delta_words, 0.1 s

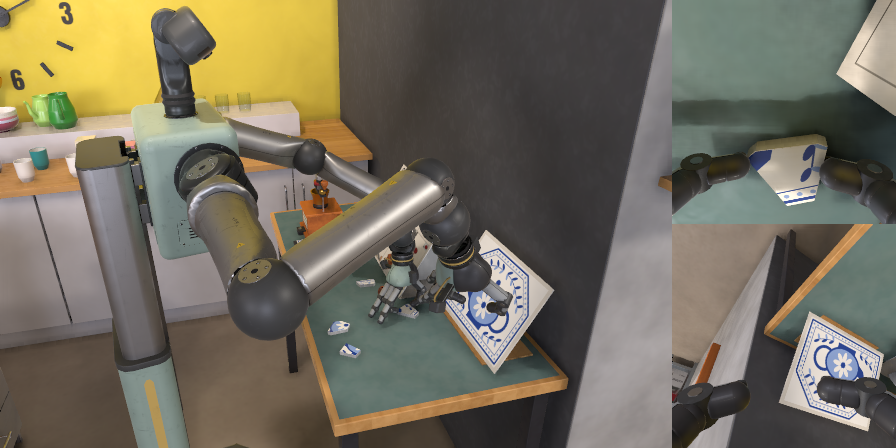R 238 561 805, 36 88 30, -77 10 63, 41, tips 0 -30 130, 23 100 132, 0 28 131, -23 102 129. L 172 895 1272, 5 99 -14, 87 2 49, 42, tips 0 31 129, 23 -98 133, 0 -29 131, -23 -97 134. Base. Camera 903, -1 44 90, 100 3 0

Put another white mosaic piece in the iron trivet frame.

R right 0 close 1t500500500i500503497m500500500r500500500 L left 1 up 2 close 15t500493498i500499500m500508498r500503502 B500500500
